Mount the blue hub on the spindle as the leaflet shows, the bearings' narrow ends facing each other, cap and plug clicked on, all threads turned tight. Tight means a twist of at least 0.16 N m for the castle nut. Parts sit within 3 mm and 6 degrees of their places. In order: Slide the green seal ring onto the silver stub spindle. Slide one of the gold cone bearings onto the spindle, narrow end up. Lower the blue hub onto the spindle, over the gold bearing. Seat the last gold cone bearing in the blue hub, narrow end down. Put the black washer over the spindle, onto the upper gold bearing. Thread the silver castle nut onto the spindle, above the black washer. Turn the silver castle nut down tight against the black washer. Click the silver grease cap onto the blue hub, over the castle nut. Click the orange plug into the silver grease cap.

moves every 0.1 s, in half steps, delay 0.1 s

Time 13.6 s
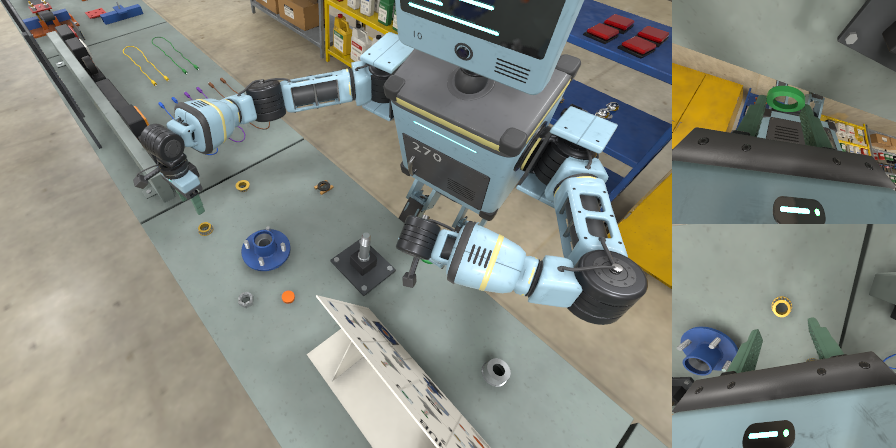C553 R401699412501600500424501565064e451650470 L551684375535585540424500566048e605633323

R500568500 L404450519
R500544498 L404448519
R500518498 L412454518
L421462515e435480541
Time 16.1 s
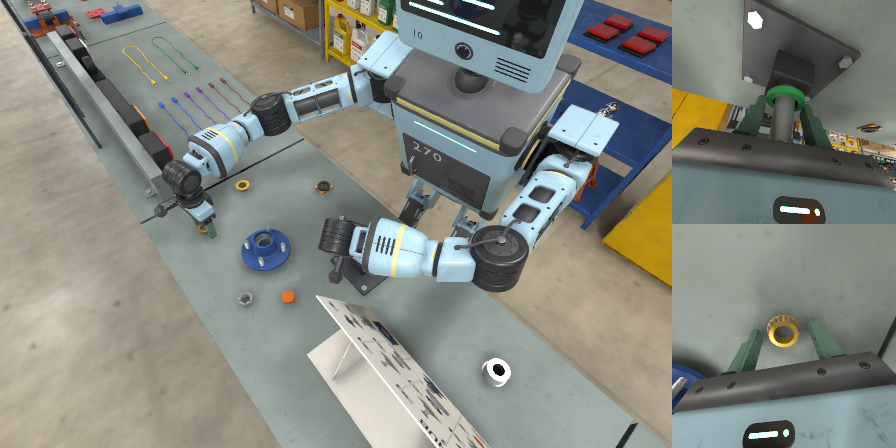C553 R403720412499600500424499565065e453659470 L519703381534585540424500565048e574643340

L498510500
hold
hold
R500504500500500500475 L500504500500500500516
hold
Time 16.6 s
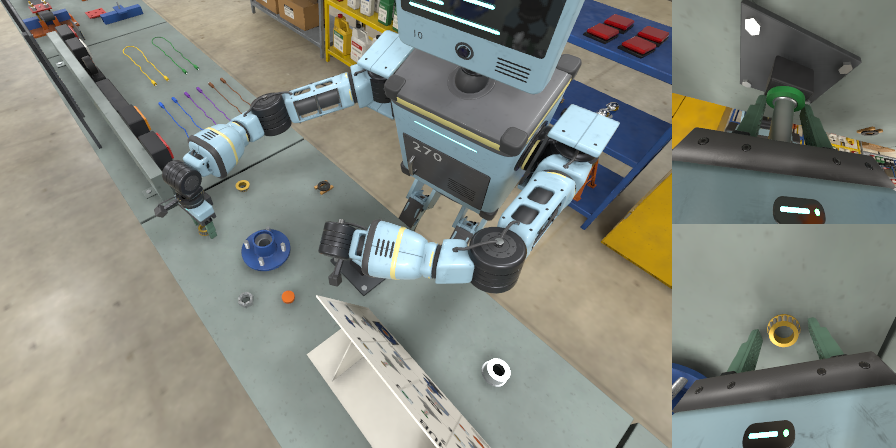C553 R403720412499600500424499565065e453659470 L519703381534585540424500565048e574644340

R498504500
hold
hold
hold
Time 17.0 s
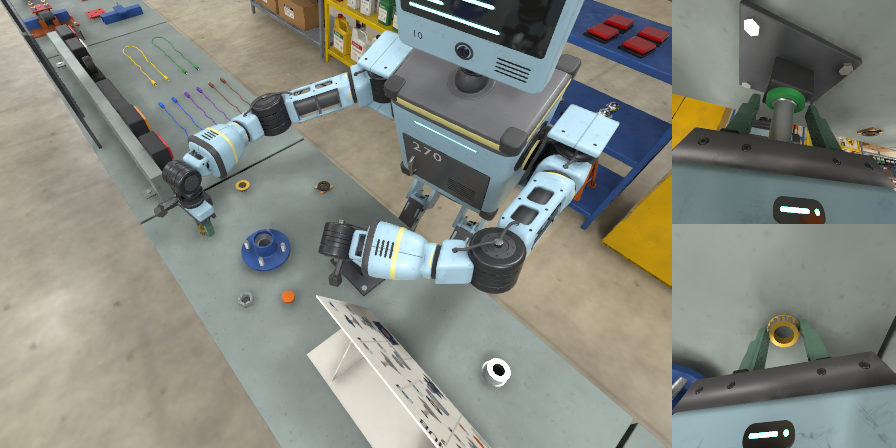C553 R403720412499600500424499565044e453659470 L519704382534585540424500565064e574644340

R500504500500500498495
hold
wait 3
R500504500500500500510
R500504500500500500506
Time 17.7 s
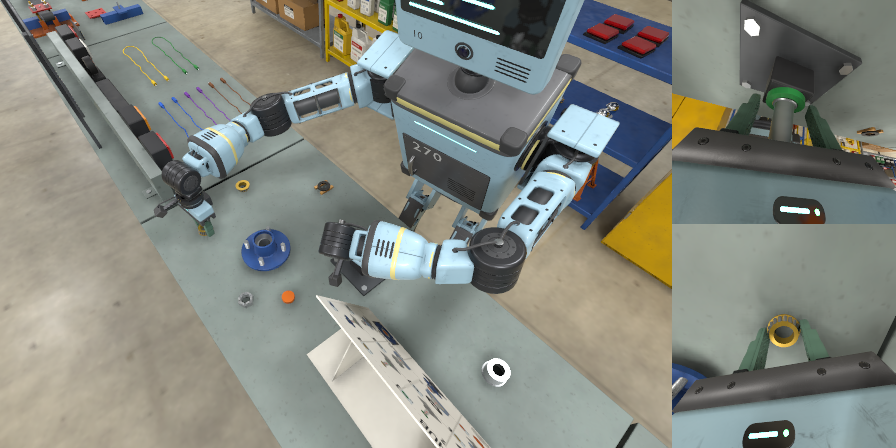C553 R403720412500600500424499565044e453659470 L519704382534585540424500565064e574644340

hold
hold
R496504503498516500500
R496504503498544500500
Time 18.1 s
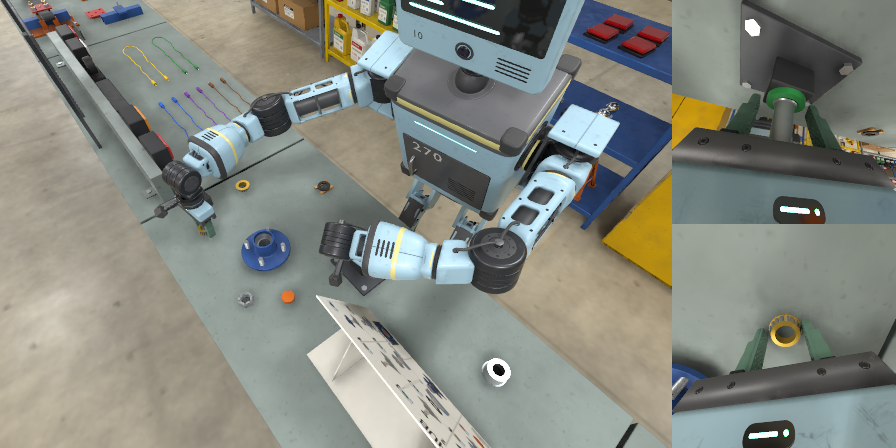C553 R403720411499600500427500569049e453659470 L519704381534585540424500565064e574644340

R498504502500548498500
R503504504502526498500
hold
R502504502
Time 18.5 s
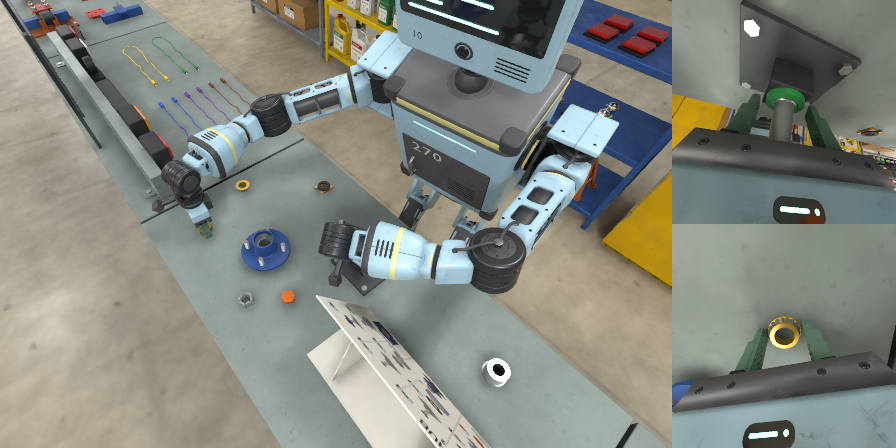C553 R403720411499600500443499582050e453660470 L519704381534585540424500565064e574644340

hold
R500504502500502498490
hold
hold
hold
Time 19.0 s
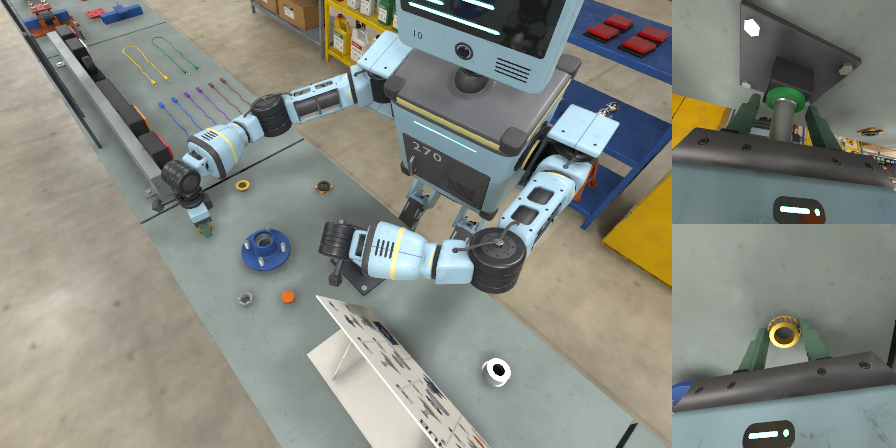C553 R402720412499600501444499583044e453660469 L519704382534585540424500565064e574644340

hold
R504504499498500500495
hold
hold
R500504500500500498500
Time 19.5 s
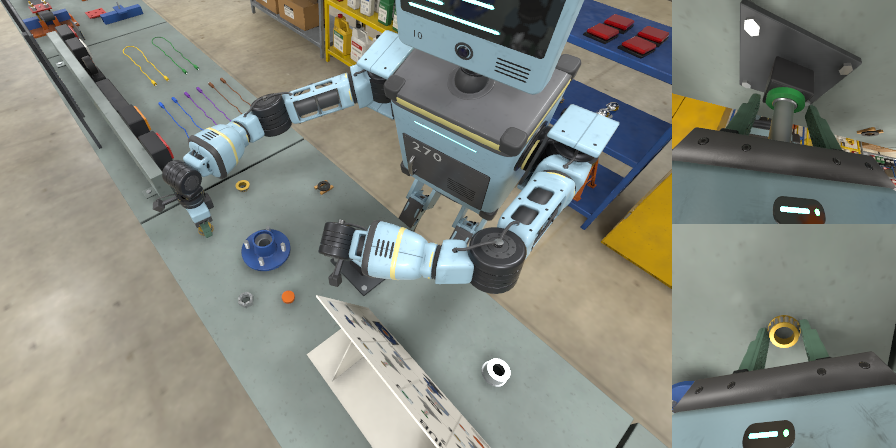C553 R403720412499600500444499583044e453660470 L519704382534585540424500565064e574644340

hold
hold
R500504500500500500510
R500504500500500500506
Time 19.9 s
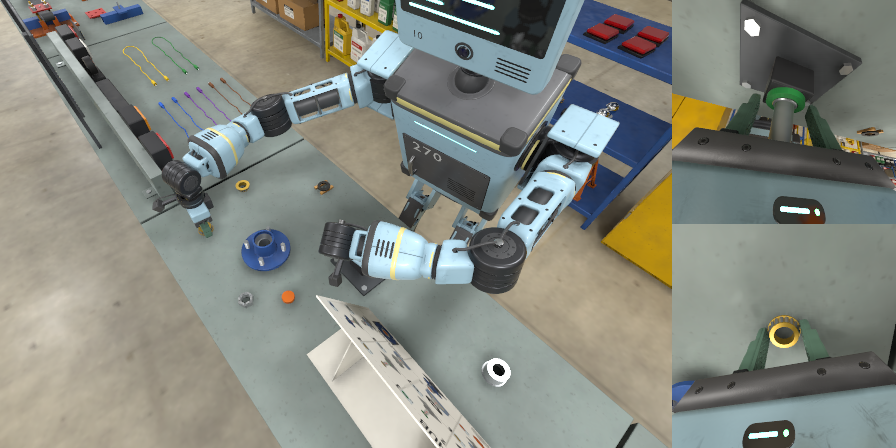C553 R403720411499600500443499582052e453660470 L519704382534585540424500565064e574644340

hold
hold
R500504500500484498500
R500504500500458500500
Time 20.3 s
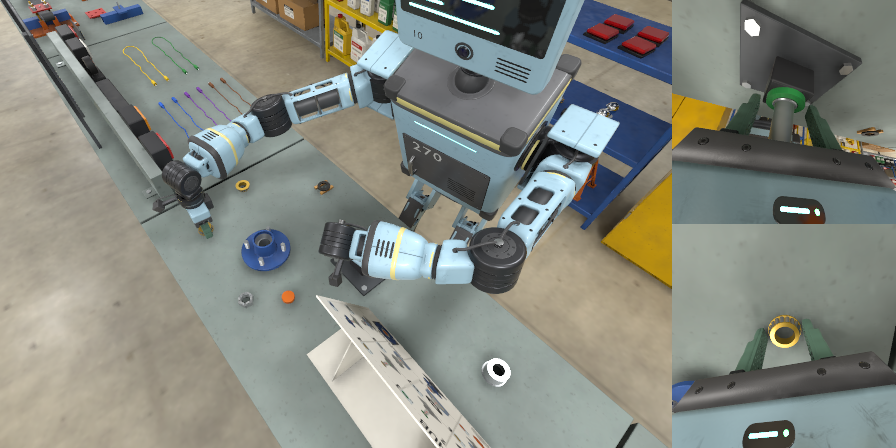C553 R403720412500600501440499580049e453660469 L519704382534585540424500565064e574644340

R498504500498452500500
R496504501498472500500
R496504501500492500490
R496504499
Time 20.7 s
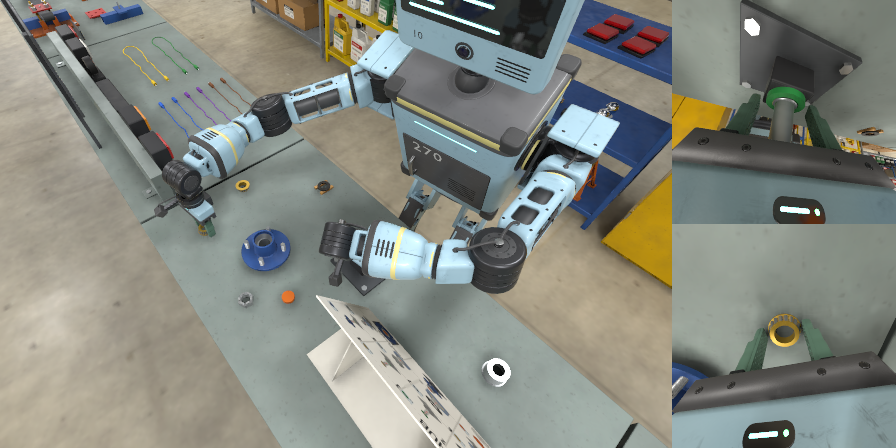C553 R403720412500600501424499566044e453660470 L519704382534585540424500565064e574644340

hold
hold
R500504498498500500495
hold
hold
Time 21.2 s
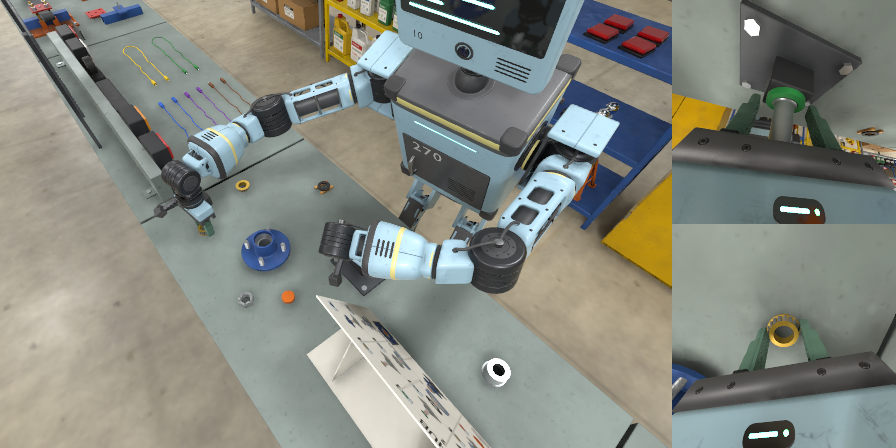C553 R403720412500600501424499565044e453660469 L519704382534585540424500565064e574644340

R500500498498500500506 L500484500
R500498498 L500462500
R500496500 L498430500
R500494500 L500404500
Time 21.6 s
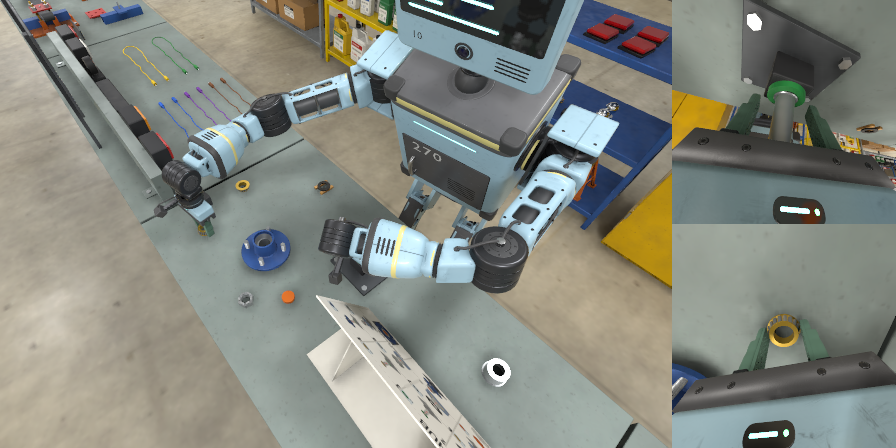C553 R403719411500600500424500565044e453660470 L519696382534585540424500565064e574640339

R500494500 L502396500e506442499
R500494500 L501402496498500500500e503440504
R500494500 L505422481494500503500
R500492500 L513444464491500507506
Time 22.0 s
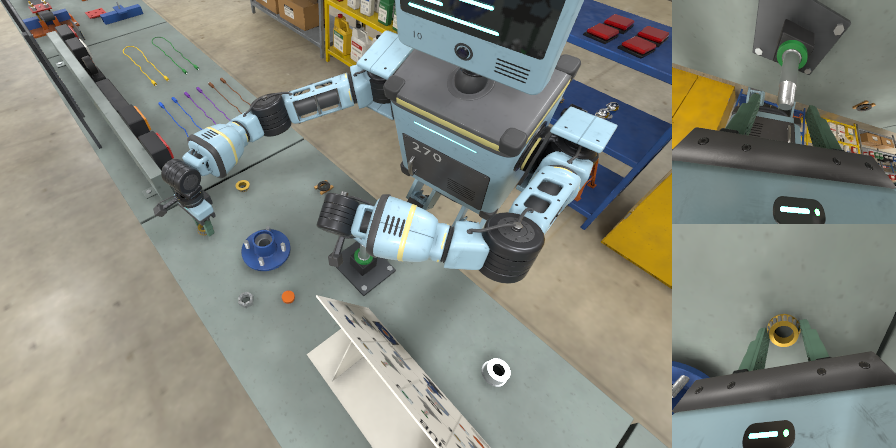C553 R403718412499600500424500565044e453659470 L520677381533586539424500566064e576628339

R502494500 L522472440487500512500
R500490498 L528490422482500517500
R500478500 L532500409478500519500
R504462499 L533502405476500519500
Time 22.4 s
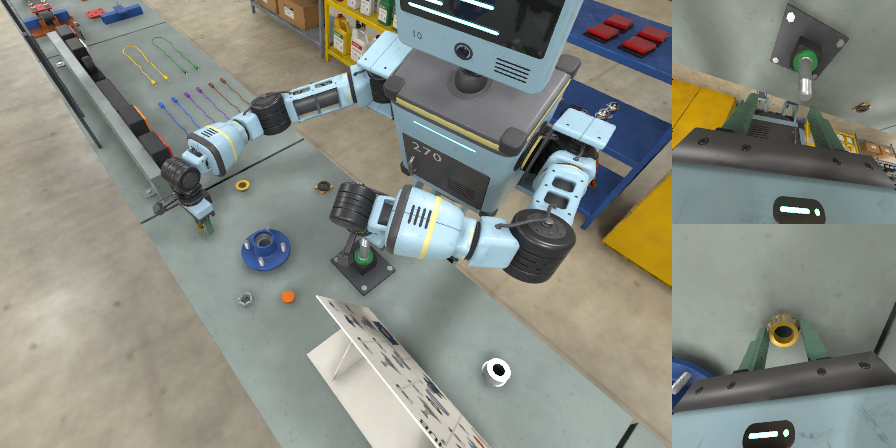C553 R403717411500600500424500565044e453658471 L524671367524593529424499565070e588623332

R516436498e489468512 L533502405474500520500e573480470
R531416492 L533500405474500520500e573482474
R559422486 L533498405476500519500e574484478
R586444478 L532500411478500519500e570492480
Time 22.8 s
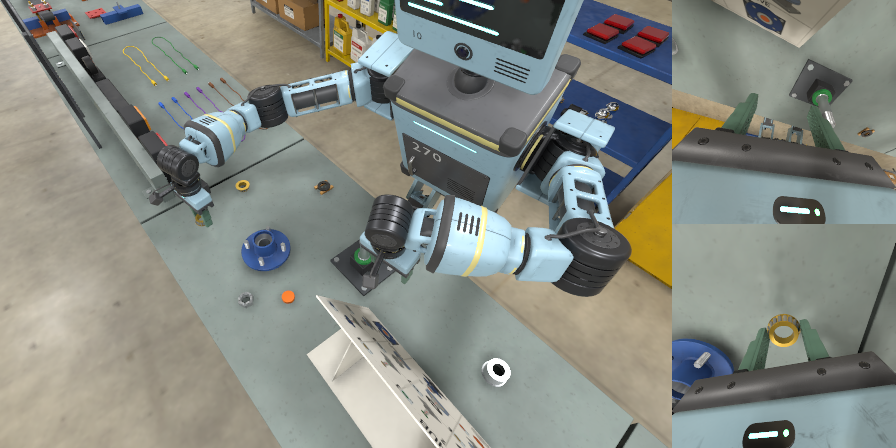C553 R407702410499600499425500566044e451652475 L531671346510599511424500565070e604620326

R599464474 L523498432482500515500e555496486
R605476473502500498500 L516500455487500508500e533502491
R607478473 L505496479
R609480473 L501500494498500502500
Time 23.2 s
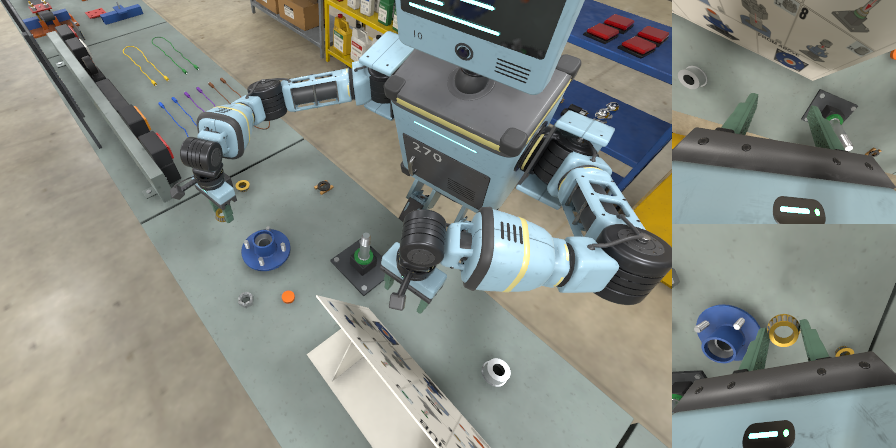C553 R432694404499600500424499566044e451652477 L536671333500600500424500565070e612620323

R609480471
R609478471e503490475
R609478471e502480469
R609478471e503472463
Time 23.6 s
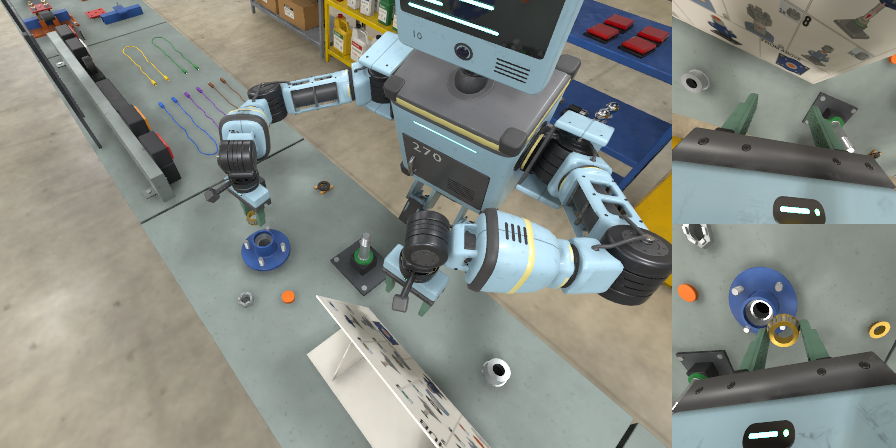C553 R452689398499600500425499566044e451651472 L536671333499600500424500565070e612619323

R607482471e506474457
R607476471e509466450
R609478471e513466446
R609478471e516474441
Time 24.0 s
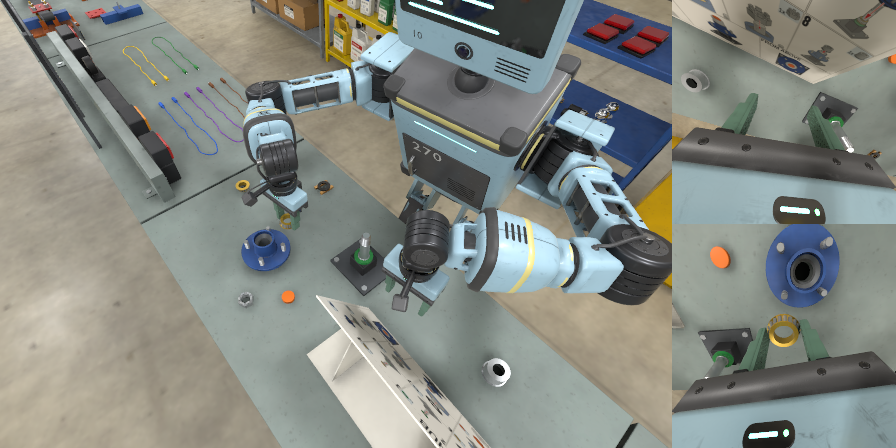C553 R475685391499600500425499566044e453644462 L536671333499600500424500565070e612619323

R605478473e523480434
R607480473e527468432
R605478471e533462431
R599480474e537474432
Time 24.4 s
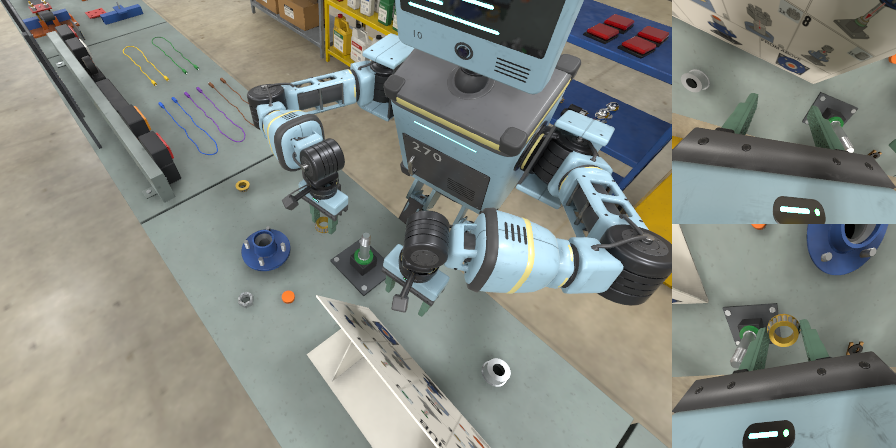C553 R501680384499600500425499566044e459638447 L536671333500600500424500565070e612620323

R576482481e531486447
R547492488e522492467
R521496493
hold
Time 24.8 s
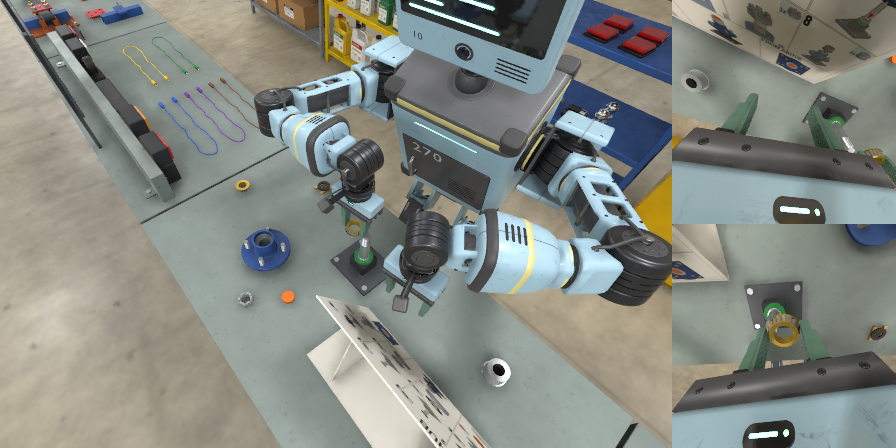C553 R512677381499600500425500566044e464635439 L536671333499600500424500565070e612619323

hold
hold
hold
R514502500
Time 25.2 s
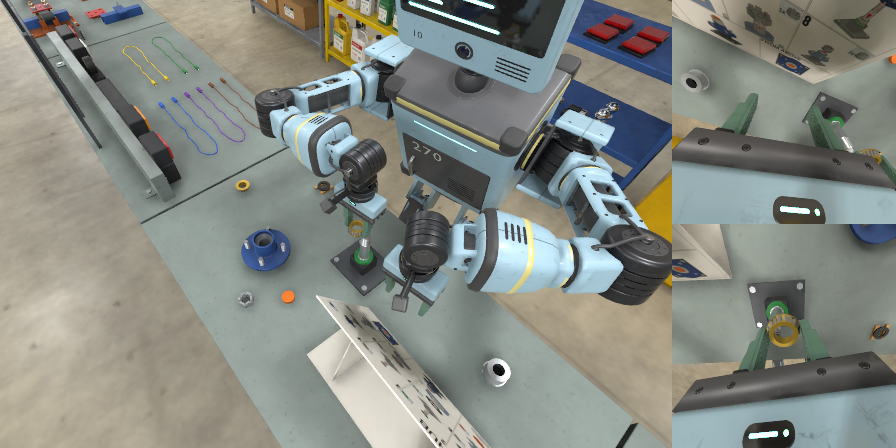C553 R513677381500600500425500566044e464635439 L536671333499600500424500565070e612619323

R528506498502498500500
R528510498
R520510499
R512510500
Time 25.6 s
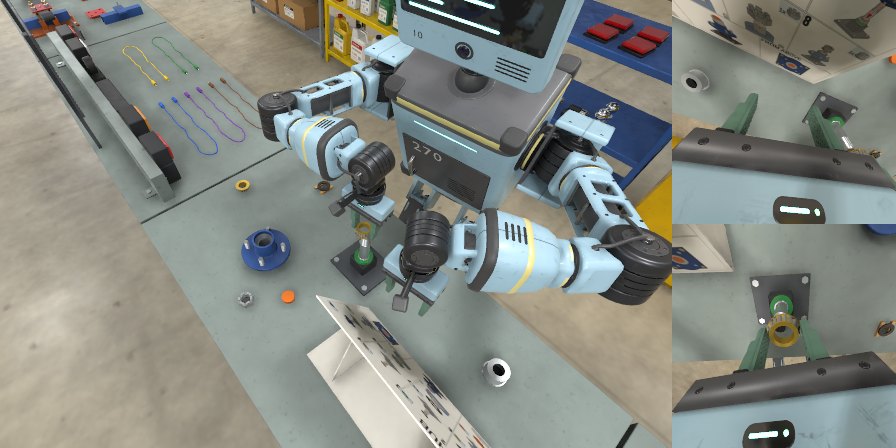C553 R518679381500600501424499565044e466636436 L536671333499600500424500565070e612619323

R506512499500500498500
R502524500
R500536500
R500534500
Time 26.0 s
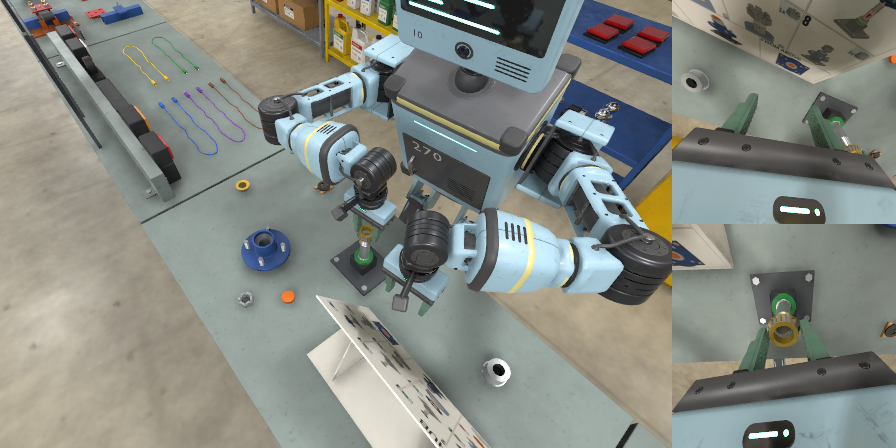C553 R519684381500600501424500565044e466639436 L536671333499600500424500565070e612619323

R500524500
R500510500
hold
hold
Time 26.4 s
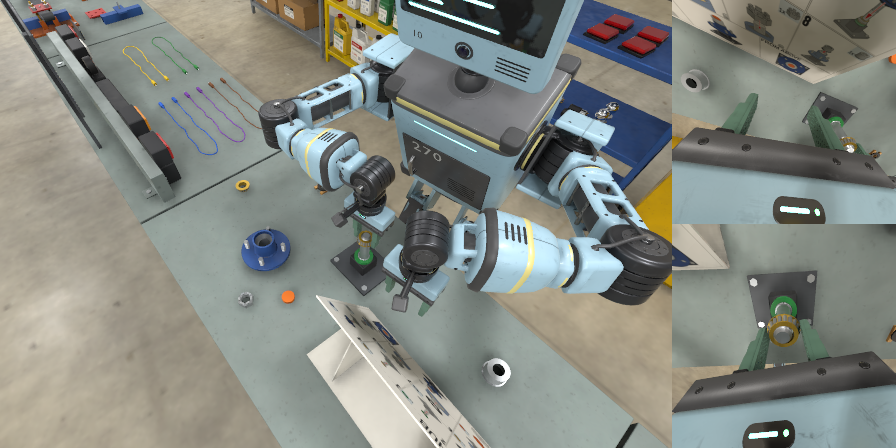C553 R519687381500600500424500565044e465641436 L536671333499600500424500565070e612619323

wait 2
R500502498
R499508496
R500516498
R500524500
R500536500
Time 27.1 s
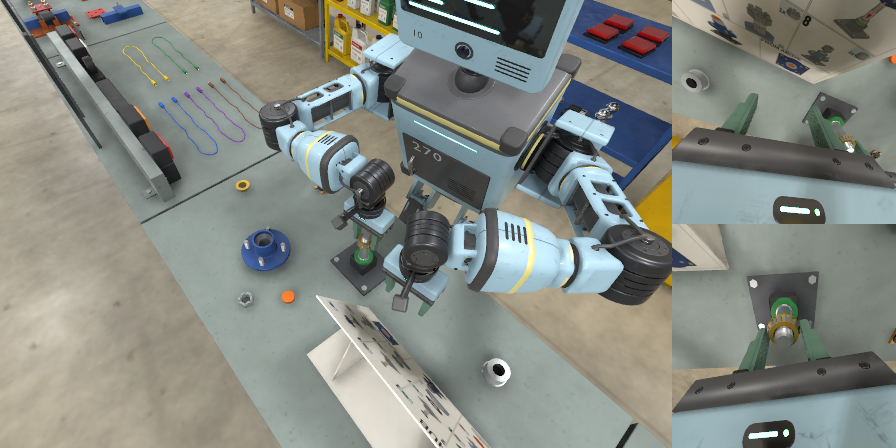C553 R519691380500600501424500565044e466643436 L536671333499600500424500565070e612619323

R500544500
R500550500
R500548500
R500534500
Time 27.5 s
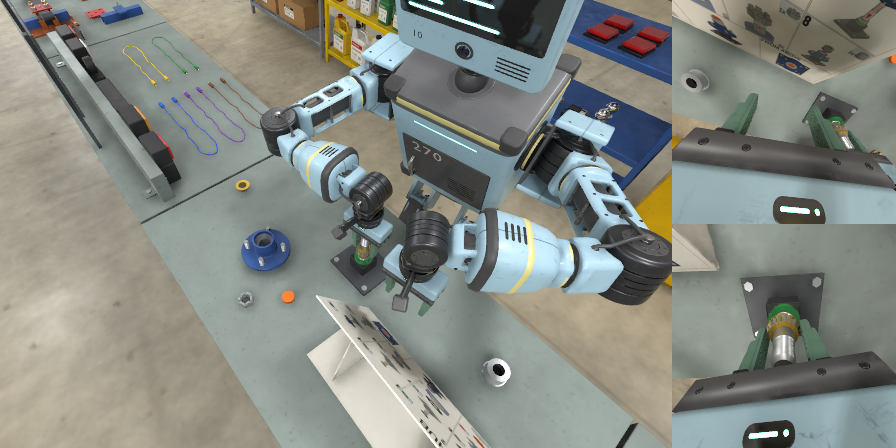C553 R519701380500600501424500565044e466649436 L536671333499600500424500565070e612619323

R498518500
hold
hold
hold
R500502500500500500514
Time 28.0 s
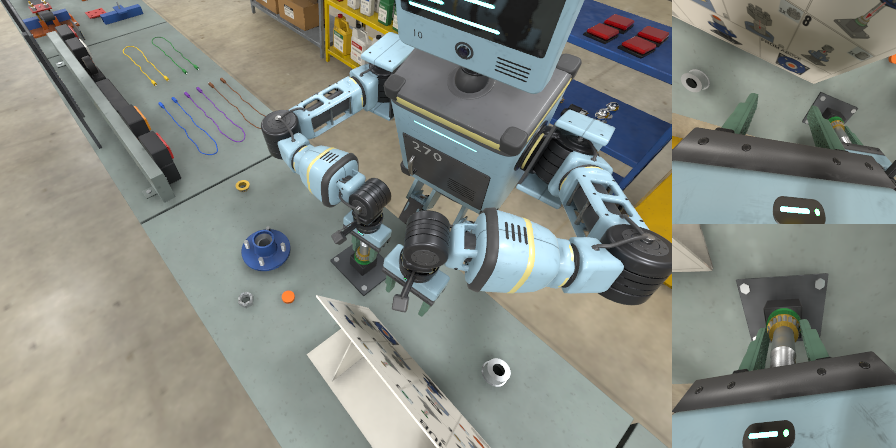C553 R519703380500600500424500565044e466650437 L536671333499600500424500565070e612619323

hold
hold
hold
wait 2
R500486500e498484498
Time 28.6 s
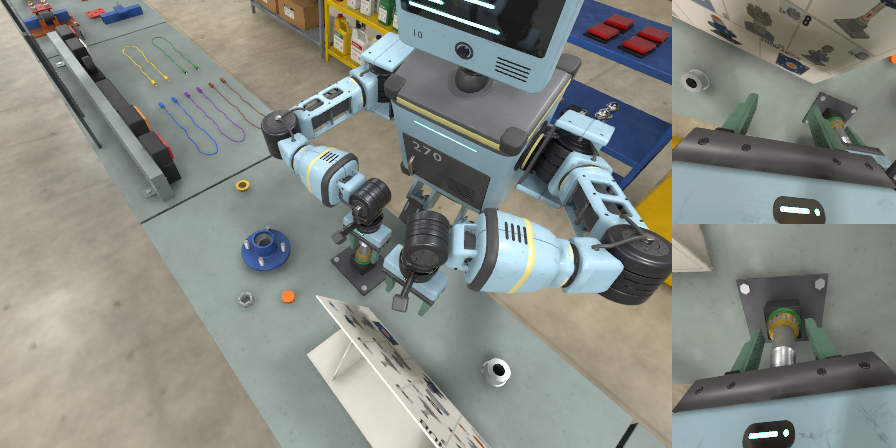C553 R519703380500600500424500565058e466650437 L536671333499600500424500565070e612619323

R500464500
R500434500
R500410500
R502400500
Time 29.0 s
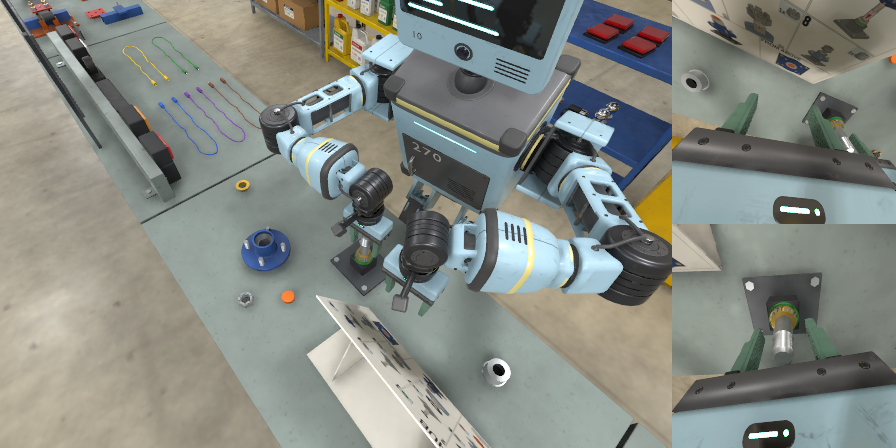C553 R518687380500600500424500565058e465643436 L536671333499600500424500565070e612620323

R502404500
R500426500e506452497
R500452500e504454501
R500476500
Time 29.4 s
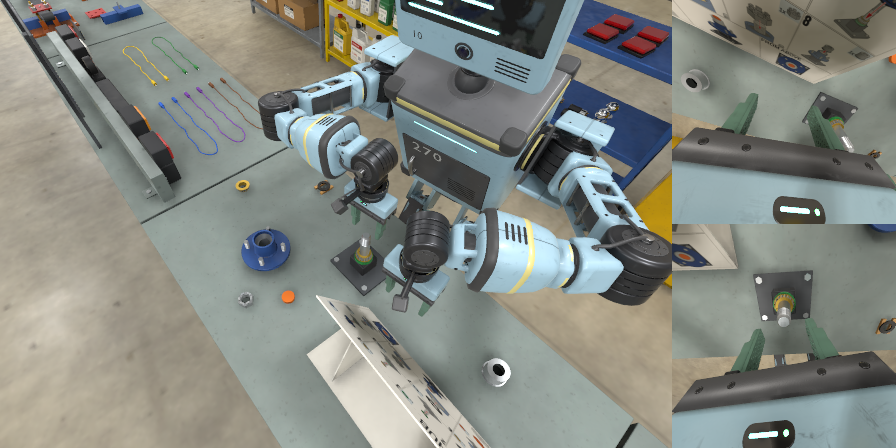C553 R518674380500600500424500565058e466632436 L536671333499600500424500565070e612619323

hold
hold
hold
B500500499
B500500492
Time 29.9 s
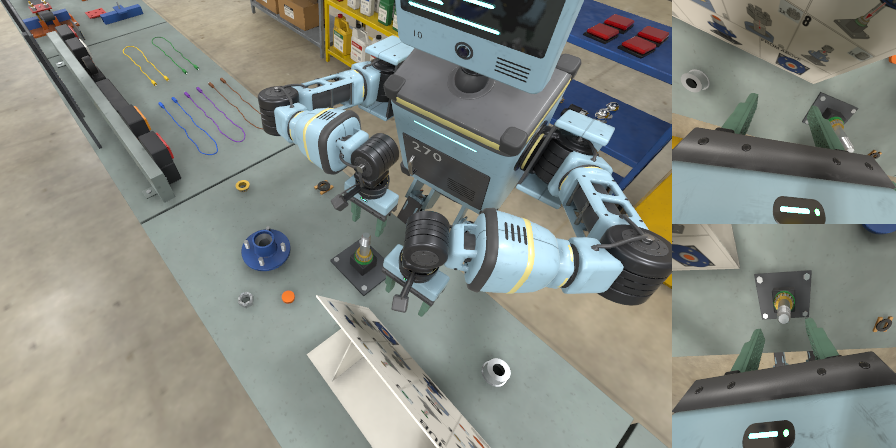C553 R518673380500600500424500565058e466631436 L536671333499600500424500565070e612619323

B500500478
B500499462
B500499448
R498500502 B501499438
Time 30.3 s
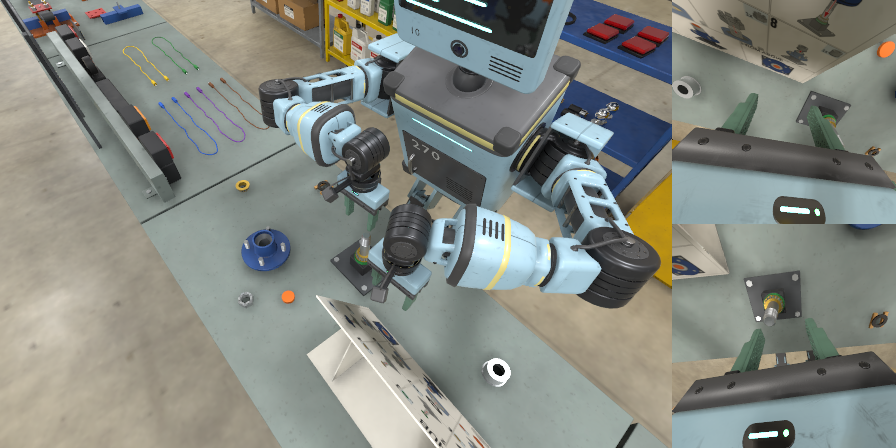C553 R509673390500600500433500574058e465631449 L520671341499600500433500574070e599619322

B501499431
B501499430
B500499432
B500499437
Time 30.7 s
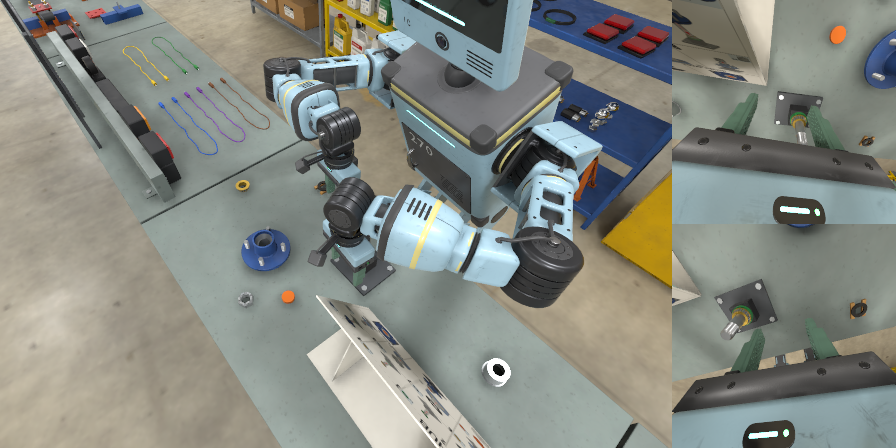C553 R498673406501600500448500585058e466631475 L500671355500600500448500585070e570619323

B501499446
B501499459
B500499474
B500500489
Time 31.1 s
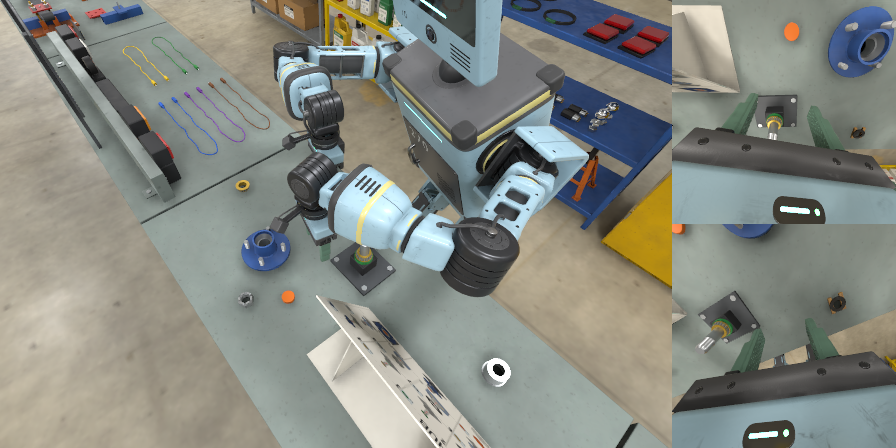C553 R492673419501600500459500591058e469631491 L488671368500600500459500591070e553619327

hold
hold
hold
hold
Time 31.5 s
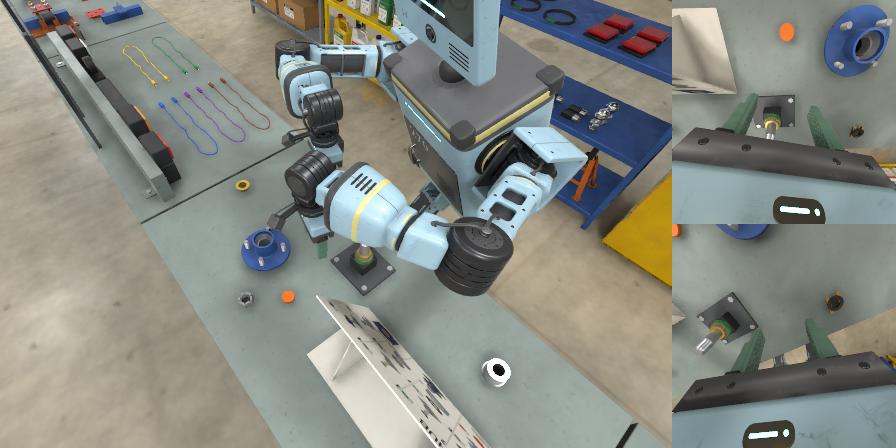C553 R493673418501600500459500591058e469631491 L488671368499600500460500591070e553619327

hold
hold
L500500500
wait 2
R485508508500500500508
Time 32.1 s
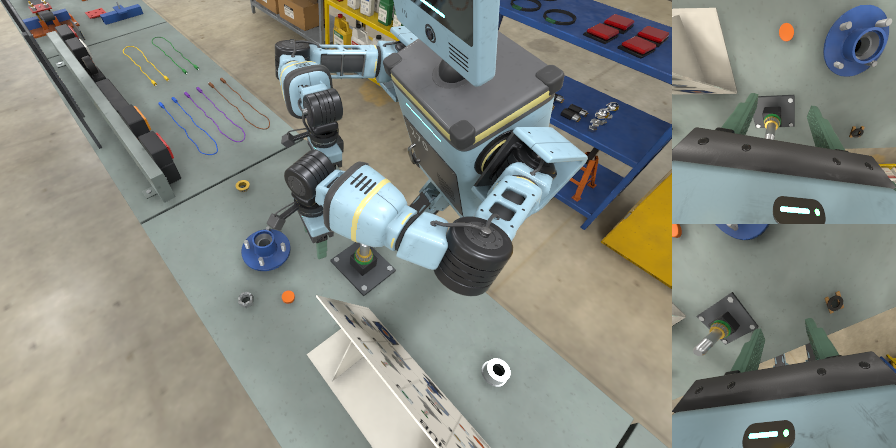C553 R493673419501600500459500591058e469631491 L488671368499600500460500592070e553619327

R466518517 L498502500500500500514
R439532529 L485508508
R418542537 L466518519
R405548545 L440534532
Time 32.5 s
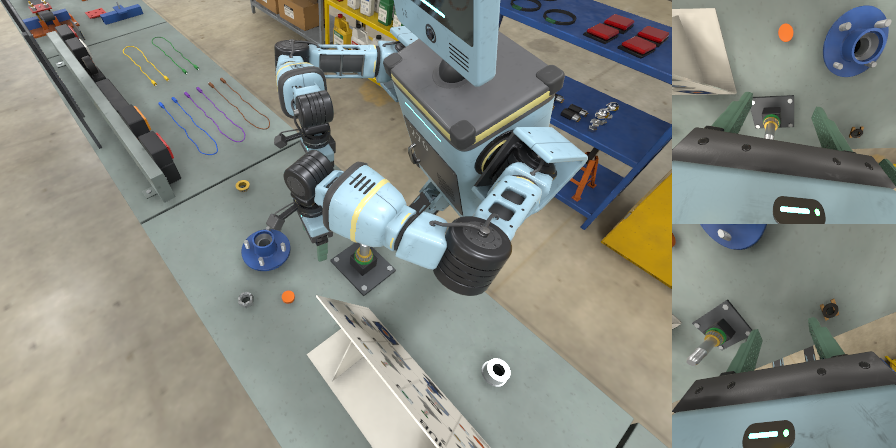C553 R481679424501600500459500591066e468636500 L484673370499600500460499592084e550620329

R404550548 L419546541
R405550545 L408550547
R405548543e500518546 L406550549
R403548546498500502500e502516542 L406552549
